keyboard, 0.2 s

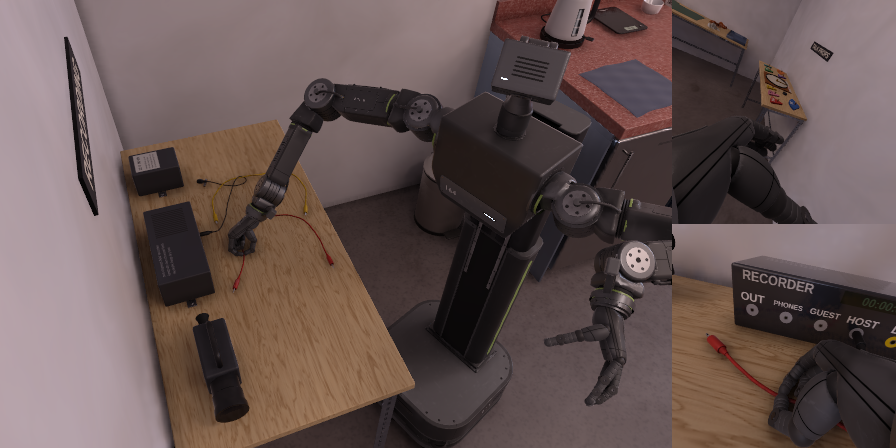R -225 1170 962, 11 86 -49, -98 0 -22, 0, tips 15 32 90, 16 44 91, 5 36 60, -8 33 54, -18 33 48. L 384 743 399, -85 38 -37, -45 -16 88, 81, tips 13 10 103, 18 -89 104, 3 -89 105, -11 -90 102, -24 -88 86. Base. Camera 1168, 2 73 68, 100 -3 0

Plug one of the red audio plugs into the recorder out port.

R> w1 z14 thumb -1 -8 1 index -1 8 0 little 0 0 1
